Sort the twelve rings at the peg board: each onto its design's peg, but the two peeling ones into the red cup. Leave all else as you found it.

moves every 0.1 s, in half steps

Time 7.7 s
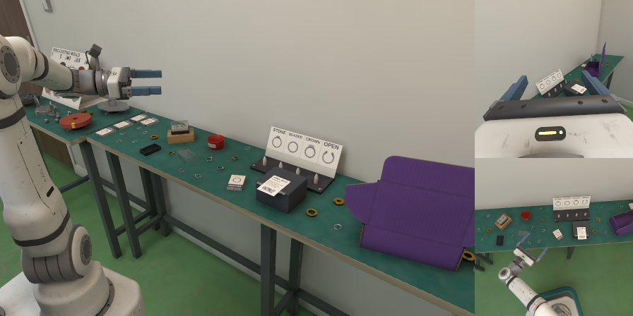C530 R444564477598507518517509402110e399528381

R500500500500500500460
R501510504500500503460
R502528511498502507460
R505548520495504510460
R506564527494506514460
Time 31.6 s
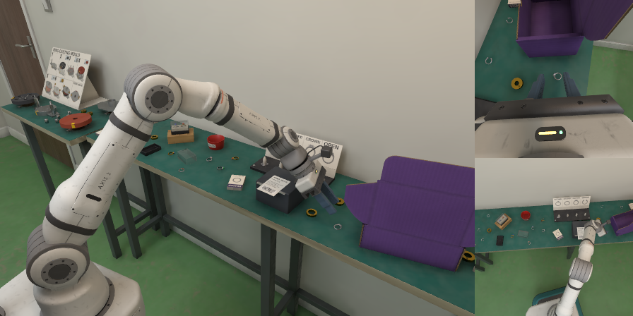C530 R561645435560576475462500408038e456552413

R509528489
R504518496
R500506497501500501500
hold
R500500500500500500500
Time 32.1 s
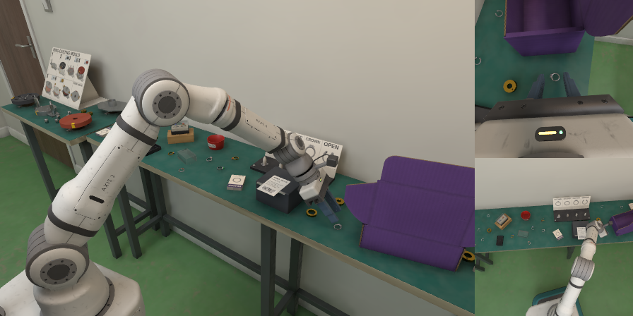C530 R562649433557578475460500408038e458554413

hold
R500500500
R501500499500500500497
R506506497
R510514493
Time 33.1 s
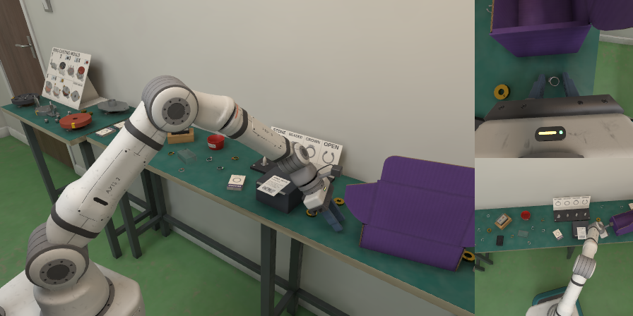C530 R565655431557578475460500408035e463558414

R500512500
R499508499
hold
hold
R500508500501500501497
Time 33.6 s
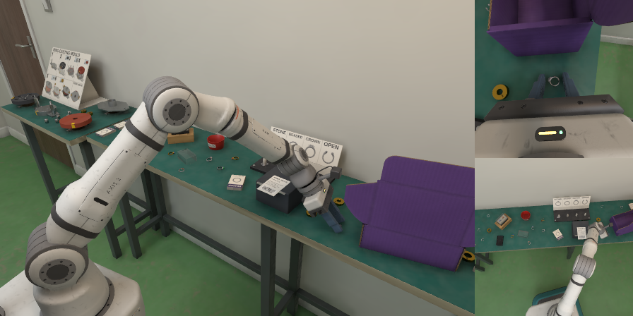C530 R565657431558578475461500408035e463558414

hold
hold
R500508500500500500497
hold
R501508501501500501497
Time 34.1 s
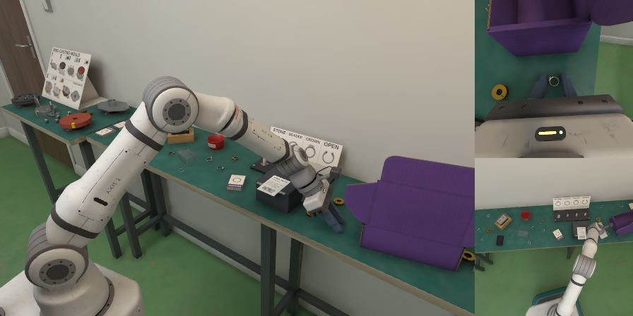C530 R565657431558578475460500408028e463558414

hold
R501508501500500503497
hold
R500508500500500500497
hold
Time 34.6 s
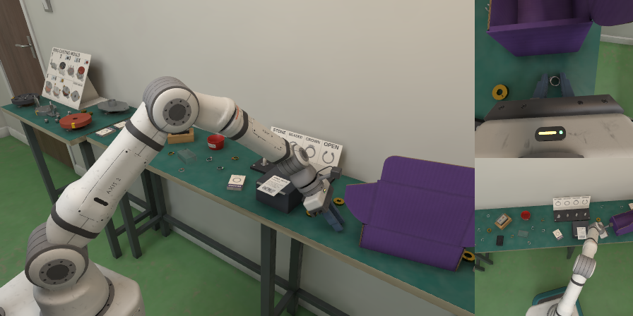C530 R565657431558578475460500408023e463558414

hold
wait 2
R500500500
R500490500
R500472500
R500456506499500499500
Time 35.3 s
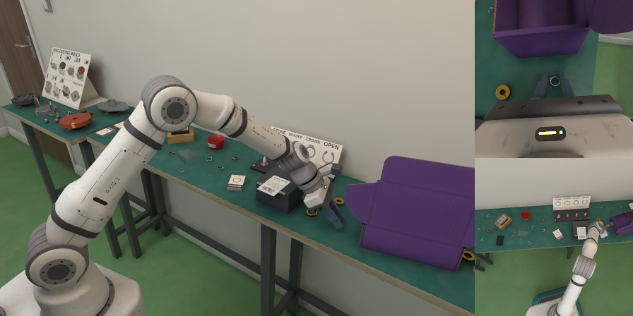C530 R565653431558578475460500408023e462557413

R499444520497502494500
R494440538495506488500
R488440559494508484500
R483448577494508484500
R479458587496508493500
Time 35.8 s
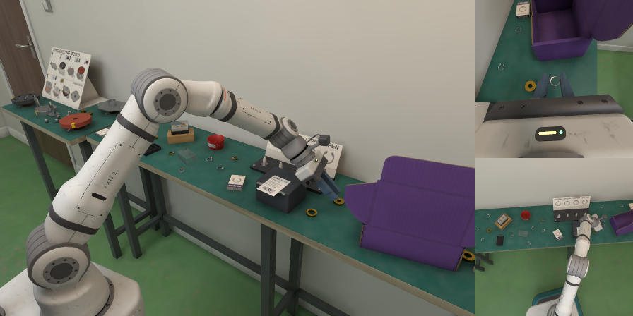C530 R563639445564570468455500411023e456555419

R474466591499506499500
R468470590501506501500
R466478590501506501500
R463484590501506501500
R460492590500506500500
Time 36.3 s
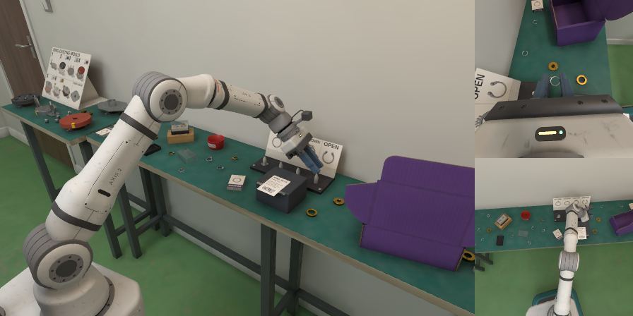C530 R555632469561571465450500413023e454560431

R456500588497506497500
R452508587497508497500
R450514582500508500500
R451518577504506504500
R458524564507506510500
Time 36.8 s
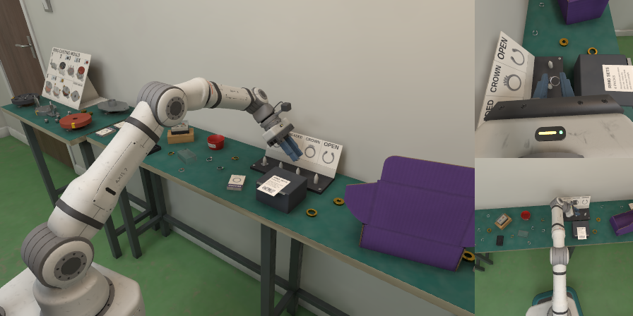C530 R543635492558572461445500417023e451569445

R470530551509506513500
R493532528508504512500
R507528507
R510518496503500503500
hold
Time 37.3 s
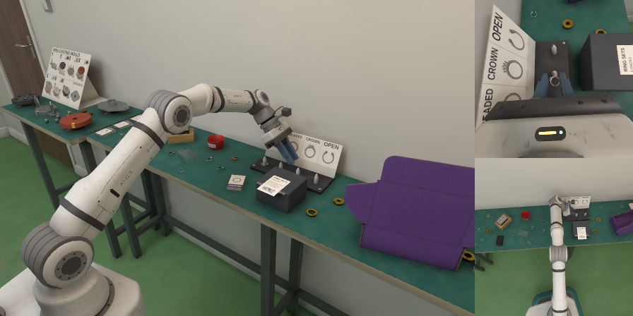C530 R542642496552577464443500418023e453576449

R501500499
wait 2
R509500495
R518500490
R522502486
R522506486
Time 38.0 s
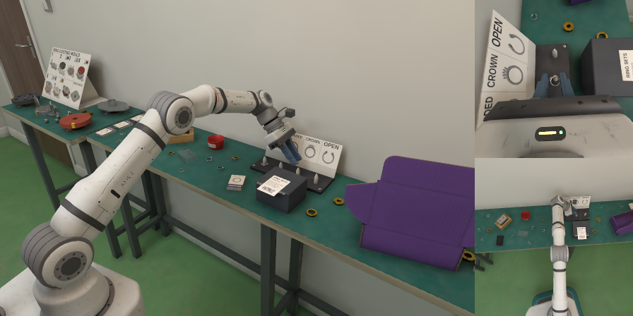C530 R545642495552577464443500418023e455576448

R516514491
R509524495
R501526499
R500528500
R500528500
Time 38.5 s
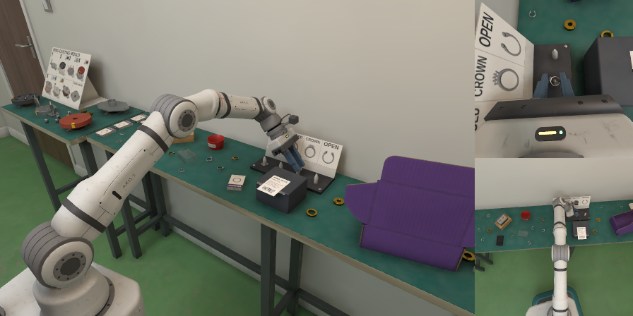C530 R547648493552577464443500418023e456579448

R499528499
R499522499
R500516500
R500508500
hold
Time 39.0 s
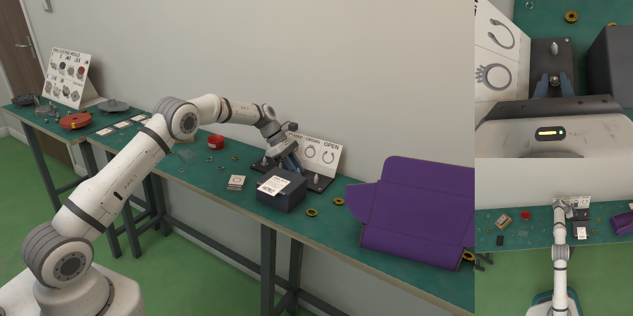C530 R547653493552577464443500418023e457580449

hold
R500500500
R500500500500500500515
hold
hold
hold
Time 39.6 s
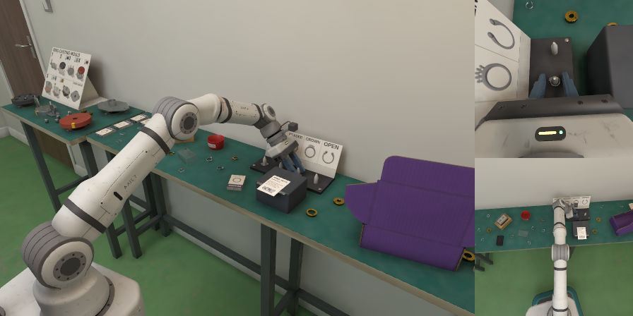C530 R547653493552577464443500418033e457580449

hold
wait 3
R496488501
R493474504
R493456507499498499500
R497446506496494496500
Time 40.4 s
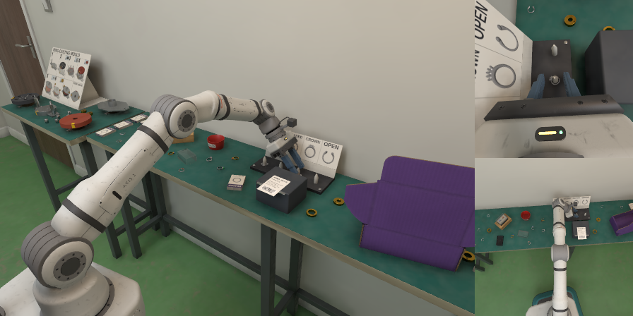C530 R546650494552577464443500418038e456578449

R517450498493486490500
R542460487494478487500
R562474476495472488500
R574480471496468493500
R577484466499466499500
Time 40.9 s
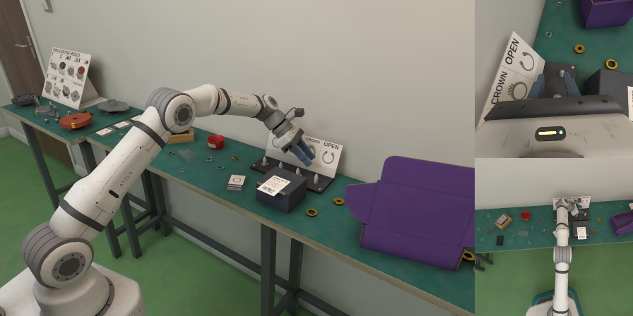C530 R557639490565570472461500408038e456572443

R577488463501464501500
R574488460503464503500
R576494459501464501500
R580502463500464497500
R580510469500466494500
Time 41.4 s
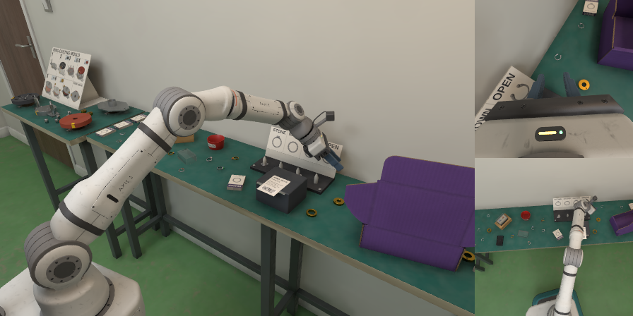C530 R577637479570571495493500400038e464569431

R578516476500466500500
R573520480500468508500
R562526485498474515500
R549530491496480517500
R533534497498486513500
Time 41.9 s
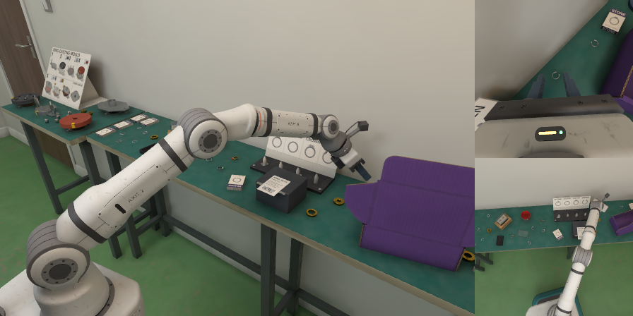C530 R595643474563576511518500402038e477582425

R523534498500492508500
R513526499
R507516502
R503506500
R500500500499500501500
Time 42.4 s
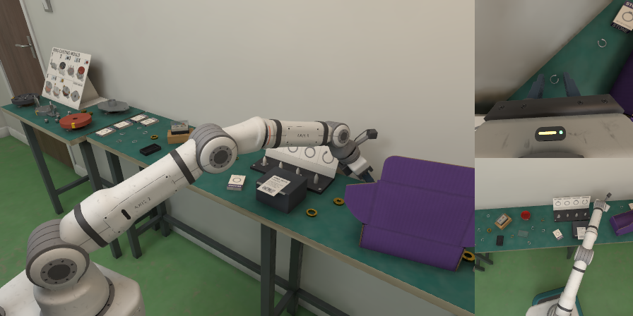C530 R598649474560579513521500402038e481590425

hold
hold
R504508502500500500494
R508516503
R511526503
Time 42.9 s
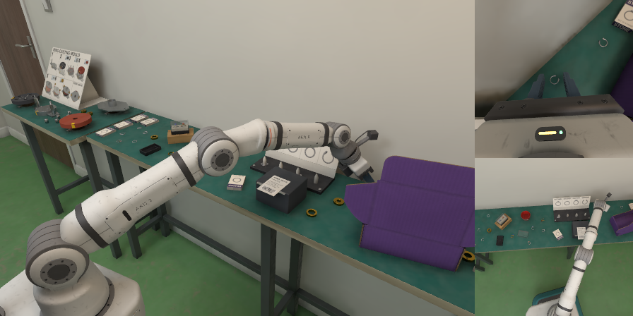C530 R599650474559579513521500402034e482593426

R510526502
R506526500
R501522499
R500516500
R500512500
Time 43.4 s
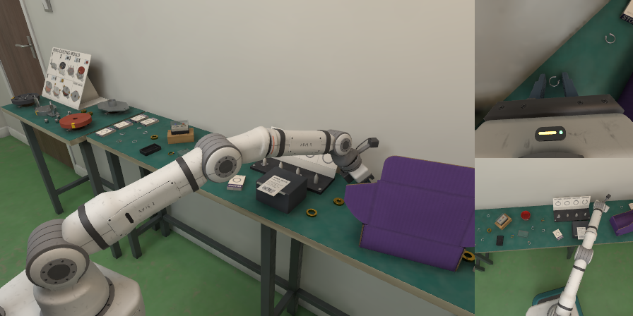C530 R600656475559579513521500402032e483597426

hold
R500508500500500500500
hold
hold
R500508500499500501497
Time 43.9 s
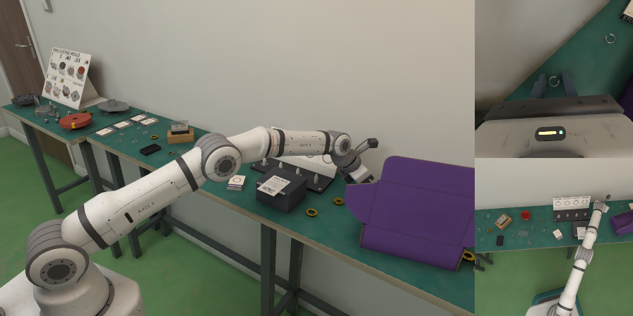C530 R600656475560579513521500402032e483596426

hold
hold
R500508497500500500497
hold
R500508497499500501497
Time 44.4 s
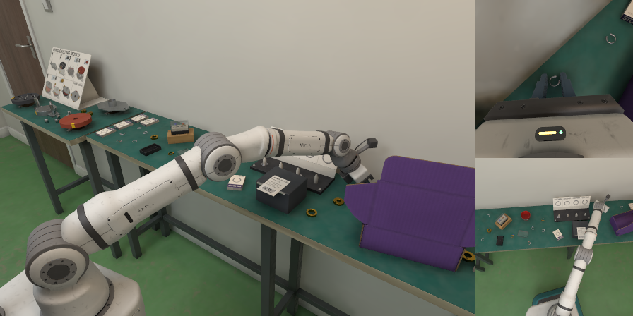C530 R600656475561578513522500402024e483596426

hold
R501508499500500503497
hold
hold
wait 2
R500500500
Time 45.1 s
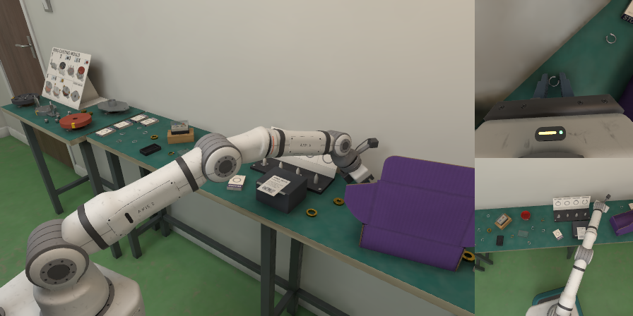C530 R600656475560579514522500402022e483597426

R500490500
R500470497499502499500
R499452493499506496500
R495452488499512490500
R489458485499518484500
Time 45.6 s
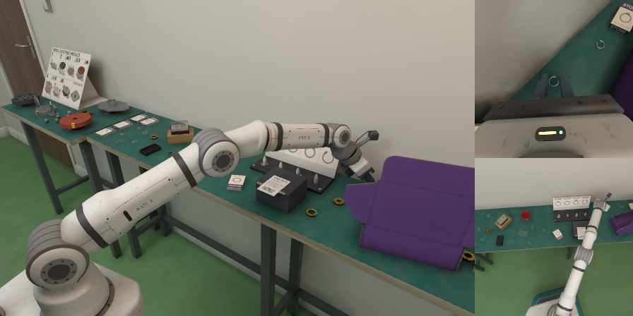C530 R600649473563577510517499401022e481592426

R474464486501520475500
R461468492504516469500
R452470503506502471500
R450472513507488475500
R451476517505478482500
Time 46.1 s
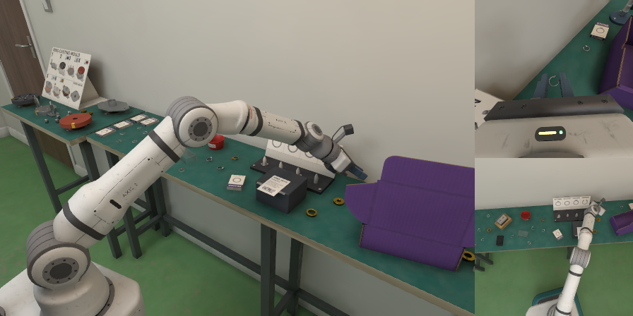C530 R590640473580559508511499401022e469571425

R458480519503470492500
R462486518500464497500
R467490514500462500500
R465492512501462501500
R467492511503462500500
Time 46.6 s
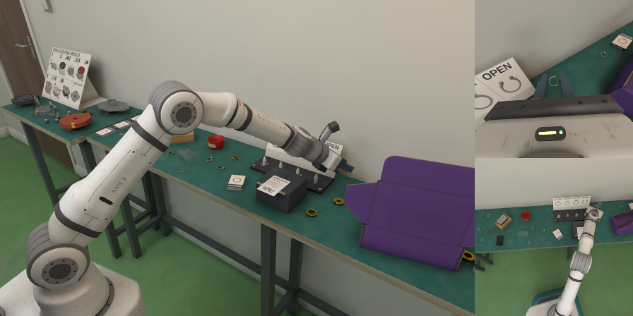C530 R580637478576556533541500409022e464561419

R467490511504462499500
R468492510504462496500
R470492511504464496500
R471492513503464494500
R470492514502462496500
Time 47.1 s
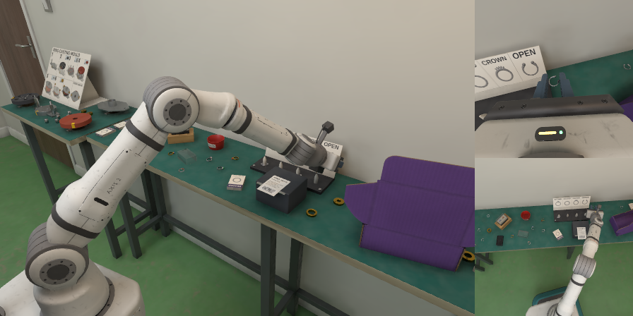C530 R572634481562552558569500427022e463558413

R470492514501462499500
R471492510499462501500
R470494508494462505500
R474498504490464507500
R477502502487466506500
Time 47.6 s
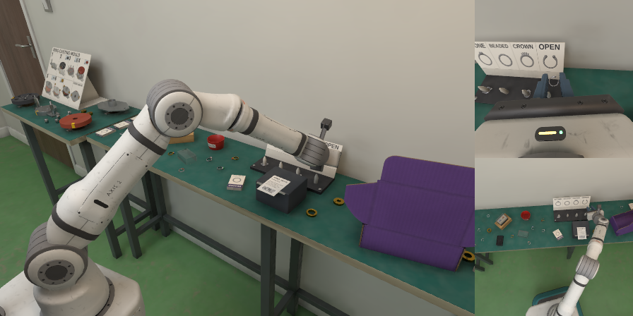C530 R565633484538556574589499454022e465559410

R484504501486466505500
R490502498486466505500
R496504496484466503500
R499506493483466502500
R502506493483466502500
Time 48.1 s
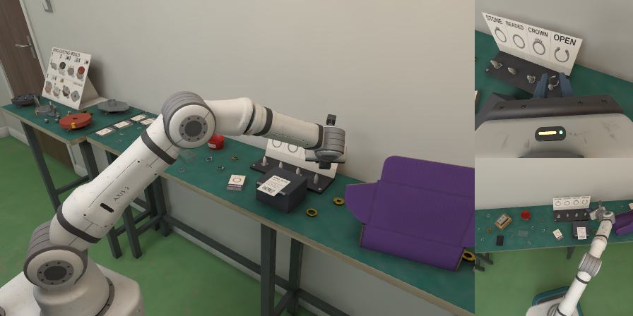C530 R562634483513567573599499484022e472566410

R503506492484466501500
R502508490486466499500
R499508490487466498500
R498510489487466498500
R496512487489466499500
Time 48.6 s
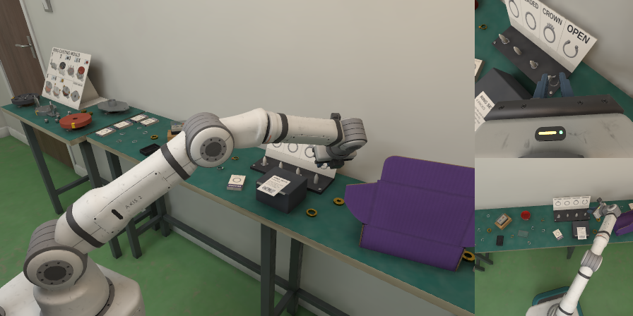C530 R562636481494576565599498512022e481579413

R494516487490470501500
R492518491492474500500
R490520498494480500500
R490522507497486500500
R491518508497492500500
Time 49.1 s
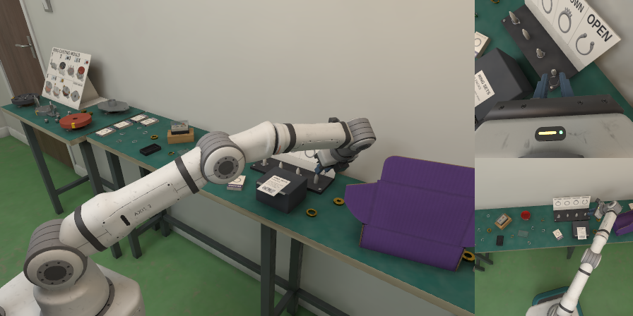C530 R560641479479581555593500536022e486591415

R494508505
hold
R500500500
hold
hold
R497498508
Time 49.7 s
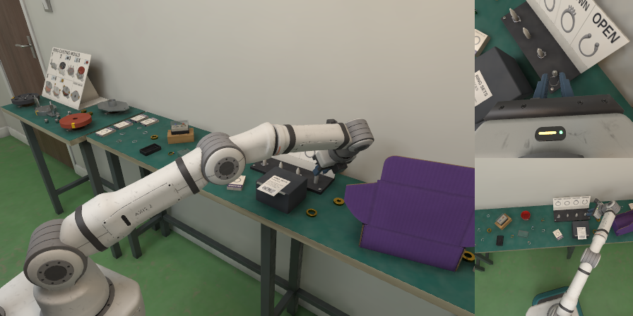C530 R560643480478581554593500537022e486592416

R495498518
R492500524
R493506522
R495514515
R497524508
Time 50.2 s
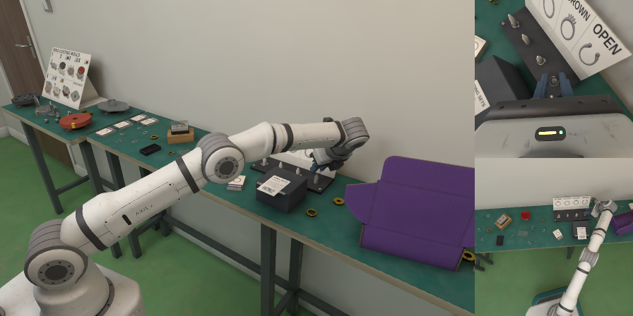C530 R558644485478581554593500537022e485593419

R499528501
R500528500
R500528500
R500526500
R500520500
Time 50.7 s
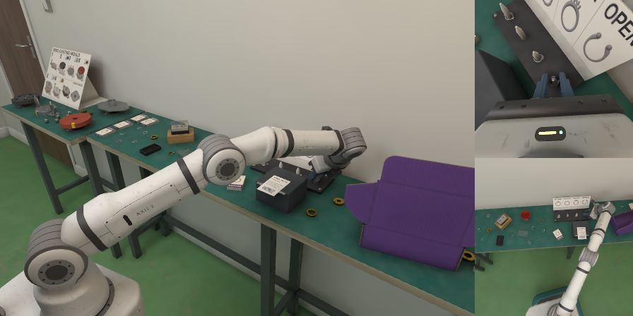C530 R558651486478581554593500537022e486594419

R500514500
R500508500
hold
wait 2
R499500499500500500516
hold
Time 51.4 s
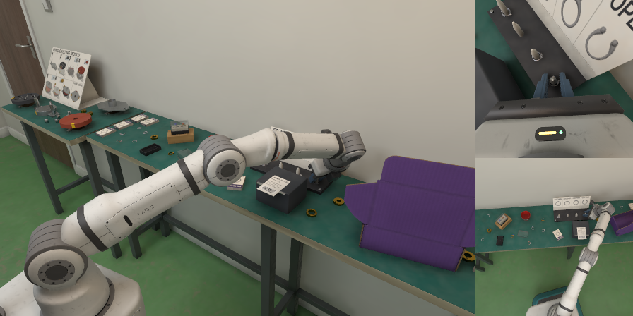C530 R558653486478581554593500537022e486595419

hold
hold
hold
hold
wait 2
R502486496
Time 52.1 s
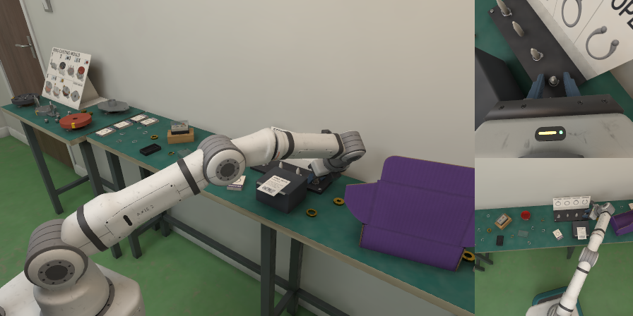C530 R558653486478581554593500537038e486594419

R503472492
R501454489503500500500
R490442492504502502500
R466436504508508503500
R438436518512512505500
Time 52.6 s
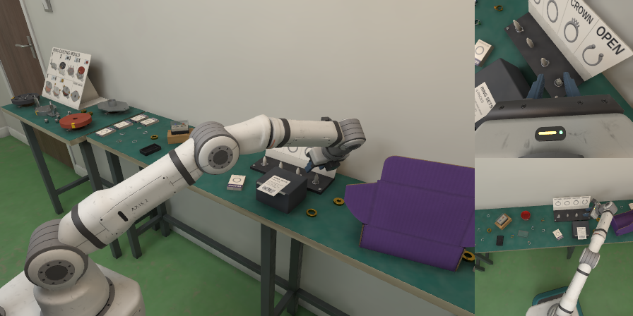C530 R554640485479578559594500534038e482585417

R415446528512514505500
R405460532510514505500
R398474530506512503500
R395484527503508500500
R395492524499504499500
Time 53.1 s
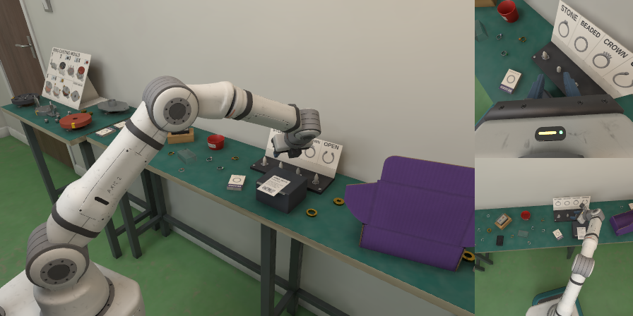C530 R528632494485574566597499524038e462558415

R394498523496504501500
R393504521496504501500
R393508521494504500500
R394510520496504498500
R393510521497506500500
